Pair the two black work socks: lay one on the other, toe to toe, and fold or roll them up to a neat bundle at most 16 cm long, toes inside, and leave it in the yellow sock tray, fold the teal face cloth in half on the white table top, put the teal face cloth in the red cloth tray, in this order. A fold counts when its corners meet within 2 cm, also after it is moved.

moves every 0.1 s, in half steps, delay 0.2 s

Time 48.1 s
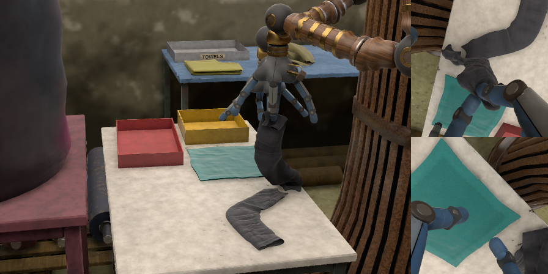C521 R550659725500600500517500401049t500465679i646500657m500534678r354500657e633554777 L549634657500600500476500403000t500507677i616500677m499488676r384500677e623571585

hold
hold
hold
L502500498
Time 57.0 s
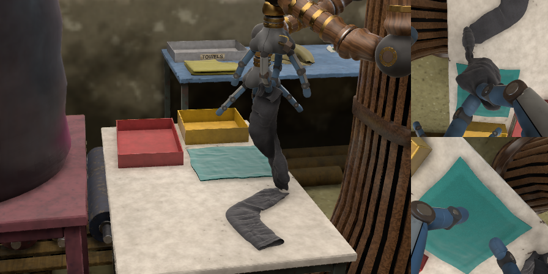C521 R548659739500600500517500401049t500465679i646500657m500534678r354500657e634551782 L548614675500600500450500413000t500507677i616500677m498488676r384500677e614573601

R501500508 L522496542
R501498506 L523498536500502500500
R499498506 L523500532
R499498506 L520502526
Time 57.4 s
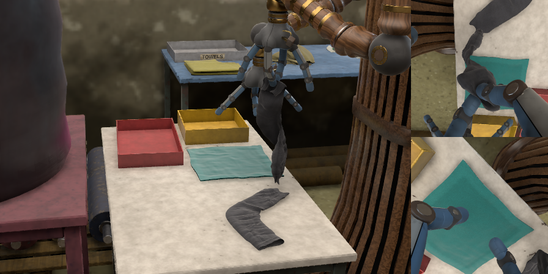C521 R547659741500600500517500401049t500465679i646500657m500534678r354500657e634550782 L553613685500600500447500415000t500507677i616500677m498488676r384500677e613574606

R501498506 L514502516
L507504505
L501506496
R500500498 L494508487
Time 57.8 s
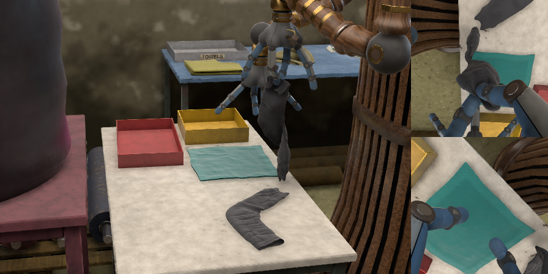C521 R547659742500600500517500401049t500465679i646500657m500534678r354500657e635550783 L555614690500600500447500415000t500507677i616500677m498488676r384500677e612574608

L491510480
L488512474
R502498498 L483512469
L481512465
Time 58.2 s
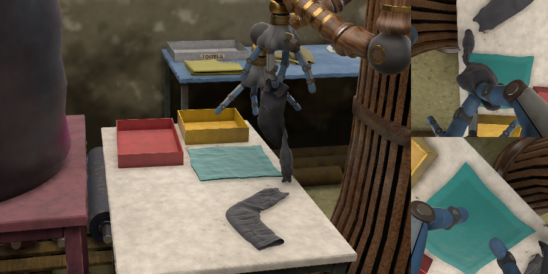C521 R547659742500600500517500401049t500465679i646500657m500534678r354500657e634550783 L553616686500600500447500415000t500507677i616500677m498488676r384500677e613574605

L480512462e500500478
L478510460
L478510458
L476510458
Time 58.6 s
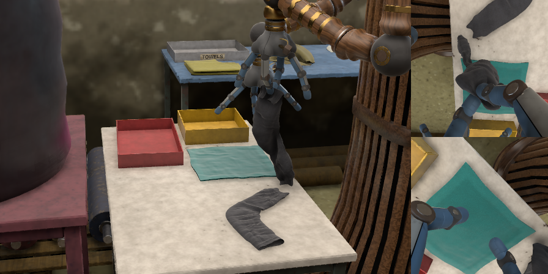C521 R547659742500600500517500401049t500465679i646500657m500534678r354500657e634550783 L548619678500600500447500415000t500507677i616500677m498488676r384500677e613574601

L476512458
L477514456
L477514456
L475514455
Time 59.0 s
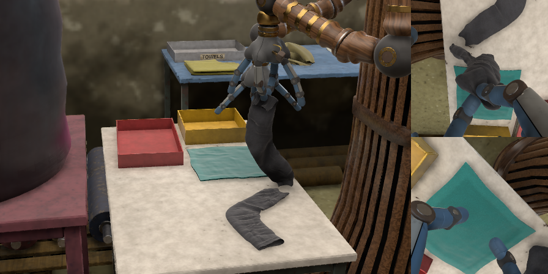C521 R547659742500600500517500401049t500465679i646500657m500534678r354500657e634550783 L543622669500600500447500415000t500507677i616500677m498488676r384500677e615573597

L476514458
L476514458500500502500
L475516455
L477516456
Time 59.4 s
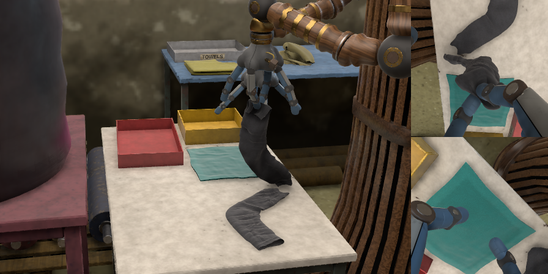C521 R547659742500600500517500401049t500465679i646500657m500534678r354500657e634550783 L536625660500600500447500415000t500507677i616500677m498488676r384500677e616573595

L477518456
L477520456
L477524456500496502500
L478534458500494500500
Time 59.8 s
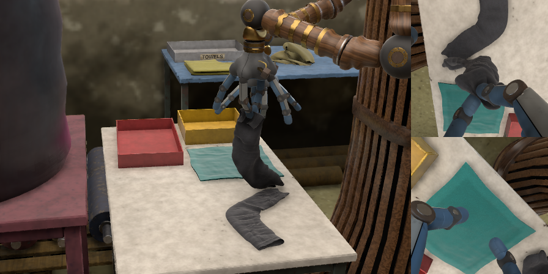C521 R547659742500600500517500401049t500465679i646500657m500534678r354500657e634550783 L531629650500600500447500415000t500507677i616500677m498488676r384500677e617573593

L478540460500494500500
L480544460500494500500
L480546462500492502500
L482550463500488502500
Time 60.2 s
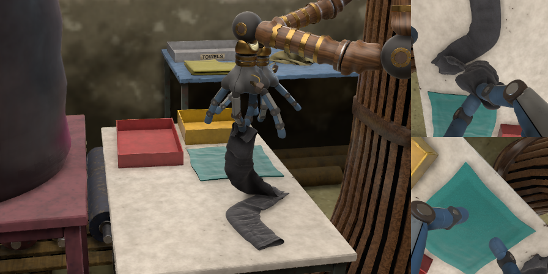C521 R547659742500600500517500401049t500465679i646500657m500534678r354500657e634550783 L525638641501600500451500413000t500507677i616500677m498488676r384500677e617573593

L485548467500488502500e497498495
L493528481
L501508494500498502500
hold
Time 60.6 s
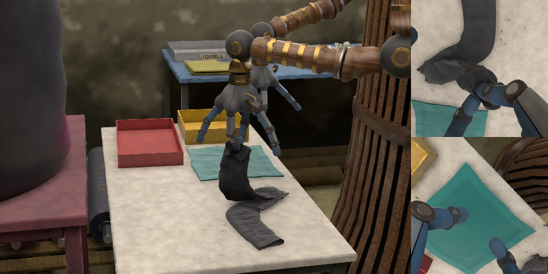C521 R547659742500600500517500401049t500465679i646500657m500534678r354500657e634550783 L522648635500600500457500410000t500507677i616500677m499488676r384500677e617572593

L502498498
hold
L502498498
L502500498
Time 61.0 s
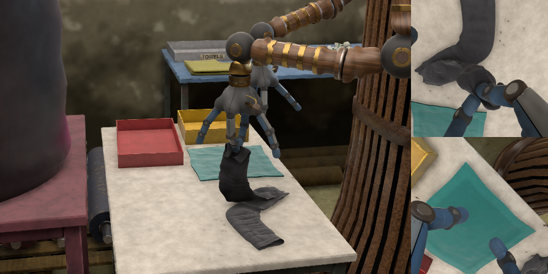C521 R547659742500600500517500401049t500465679i646500657m500534678r354500657e634550783 L521648635500600500458500409000t500507677i616500677m499488676r384500677e617572593

L498518489500494500500
L491542478500488500500
L488554472502484500500
L490554474502482500500
